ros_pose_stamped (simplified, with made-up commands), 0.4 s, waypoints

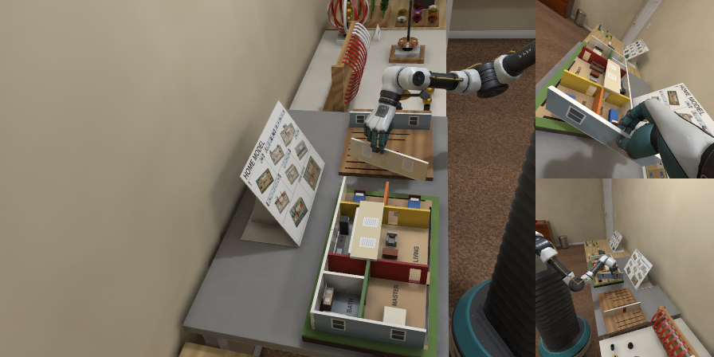R 486 -333 175, 9 7 -99, 77 63 11, 3, tips 15 38 124, 24 56 125, 6 56 125, -10 41 60, -21 40 55. Base. Camera 1032 792 1078, -12 -77 -62, -96 24 -12
pose: {position: {x: 0.4857, y: -0.3332, z: 0.1752}, orientation: {x: 0.426, y: 0.903, z: 0.051, w: 0.026}}
gripper: {position: 0.0027}
thumb: {thumb_x: 0.0154, thumb_y: 0.0384, thumb_z: 0.1238}
index: {index_x: 0.0240, index_y: 0.0559, index_z: 0.1253}
middle: {middle_x: 0.0061, middle_y: 0.0562, middle_z: 0.1248}
ring: {ring_x: -0.0102, ring_y: 0.0406, ring_z: 0.0605}
little: {little_x: -0.0207, little_y: 0.0396, little_z: 0.0546}
base: {forward: 0.0000, left: 0.0000, turn_left: 0.000}

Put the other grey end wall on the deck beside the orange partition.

pose: {position: {x: 0.4950, y: -0.2920, z: 0.1592}, orientation: {x: 0.283, y: 0.957, z: 0.055, w: 0.018}}
gripper: {position: 0.0000}
thumb: {thumb_x: 0.0176, thumb_y: 0.0577, thumb_z: 0.1165}
index: {index_x: 0.0215, index_y: 0.0467, index_z: 0.1219}
middle: {middle_x: 0.0055, middle_y: 0.0478, middle_z: 0.1207}
ring: {ring_x: -0.0105, ring_y: 0.0407, ring_z: 0.0603}
little: {little_x: -0.0200, little_y: 0.0397, little_z: 0.0545}
base: {forward: 0.0003, left: -0.0007, turn_left: 0.001}
